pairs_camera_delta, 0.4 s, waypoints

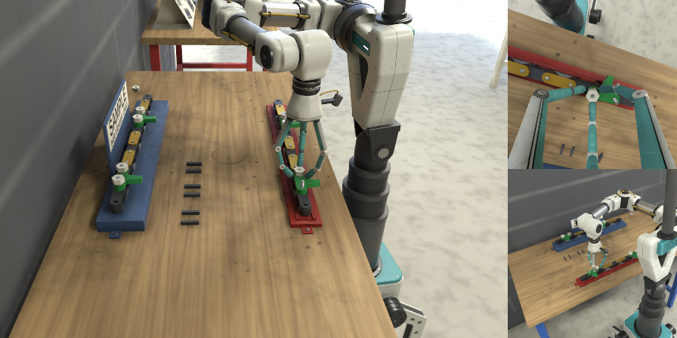R 107 4 1129, -2 85 53, -15 52 -84, 32, tips 0 -23 200, 20 11 200, -19 11 200. Base. Camera 666, 3 -85 -53

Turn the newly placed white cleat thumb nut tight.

position x=+0 y=+1 z=+0 rotation rx=+0.0 ry=+0.1 rz=+0.1 grip=-25 thumb thumb_x=+0 thumb_y=+9 thumb_z=+0 index index_x=-7 index_y=-4 index_z=+0 middle middle_x=+6 middle_y=-4 middle_z=+0 | base forward=+0 left=+0 turn_left=+0.0
